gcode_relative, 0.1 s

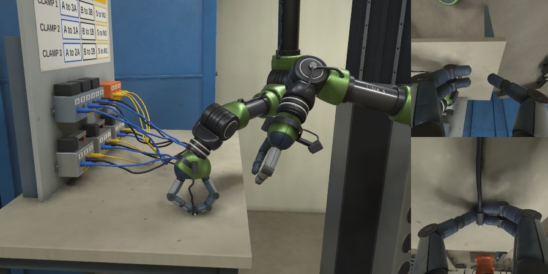R 443 -122 0, 8 18 -98, -92 38 0, 7, tips 0 -12 128, 12 13 129, -12 13 130. L 389 48 133, 28 -27 -92, 68 73 0, 26, tips 0 22 130, 12 -21 130, -12 -21 130. Base. Camera 871 589 405, -53 -81 -25, -84 54 1

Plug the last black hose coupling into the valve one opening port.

T1 G91 G1 X-0.1 Y-1.4 Z5.0 A0.0 B0.1 C-0.5 S0.0
